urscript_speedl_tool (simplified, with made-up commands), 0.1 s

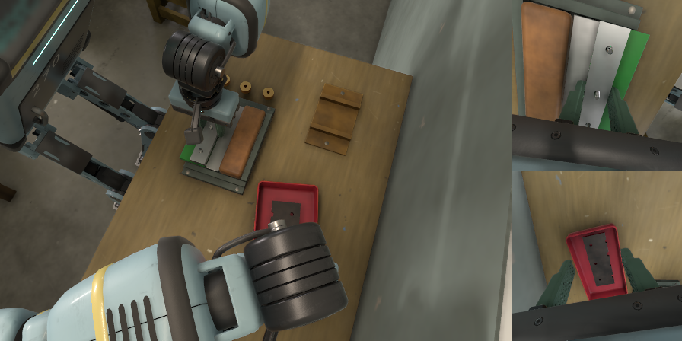R 32 504 17, 0 100 0, -99 1 10, 63. L -90 623 321, 0 100 0, -95 0 33, 30. Base. Camera 663, 0 94 34, 100 0 0

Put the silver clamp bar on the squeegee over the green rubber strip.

right: speedl(in_tool([0.000, 0.000, 0.000, 0.00, 0.00, 0.00]), a=5)
right: rq_move(110)
left: speedl(in_tool([-0.001, 0.000, 0.006, -0.02, 0.03, 0.00]), a=5)
left: rq_move(152)
set_base([0.000, 0.000, 0.00])
